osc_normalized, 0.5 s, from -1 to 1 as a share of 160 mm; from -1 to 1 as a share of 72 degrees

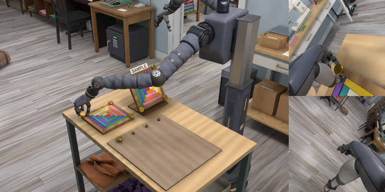R 438 54 341, 0 0 -100, 100 0 0, 96, tips 15 -12 123, 21 106 124, 4 106 125, -13 107 122, -28 104 102. L 445 769 33, 0 0 -100, -71 -71 0, 17, tips 15 -25 124, 16 -69 126, 7 -44 66, -10 -42 59, -21 -41 53. Base. Camera -774 1639 992, 57 -65 -51, -76 -65 -2

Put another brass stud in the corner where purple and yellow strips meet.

[0.000, 0.000, 0.000, 0.000, 0.000, 0.000, -1.00, 0.000, 0.000, 0.000, 0.000, 0.000, 0.000, 0.000, 0.000, 0.000, 0.000, 0.000, 0.000, 0.000, 0.000, 0.000, -0.004, -0.003, 0.047, 0.000, 0.000, 0.000, 0.33, 0.000, 0.071, 0.000, -0.003, -0.055, 0.002, 0.000, 0.004, 0.032, 0.000, 0.006, 0.027, -0.001, 0.007, 0.009, 0.000, 0.000, 0.000]
